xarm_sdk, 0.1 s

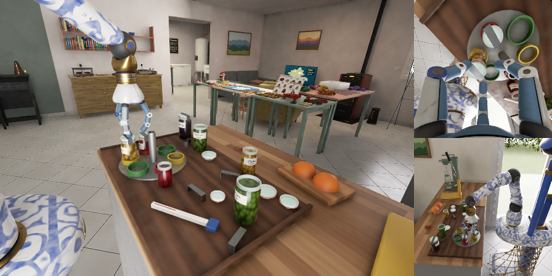R 417 223 130, 0 0 -100, 44 -90 0, 50, tips 0 -32 147, 29 17 146, -29 17 147. Base. Camera 244 -432 366, 54 75 -38, 81 -58 3
arm.set_servo_cartesian([417.2, 222.9, 129.7, -180.0, -0.2, 26.4])
arm.set_gripper_position(300)
arm.move_thumb(0.0, -32.5, 146.8)
arm.move_index(28.8, 16.6, 146.2)
arm.move_middle(-28.9, 16.9, 146.6)
base.move(0.0, 0.0, 0.0)

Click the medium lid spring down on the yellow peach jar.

arm.set_servo_cartesian([411.3, 223.3, 128.7, -180.0, -0.1, 26.4])
arm.set_gripper_position(173)
arm.move_thumb(0.0, -20.1, 146.8)
arm.move_index(18.9, 10.6, 146.2)
arm.move_middle(-19.0, 10.9, 146.6)
base.move(0.1, 0.1, 0.0)
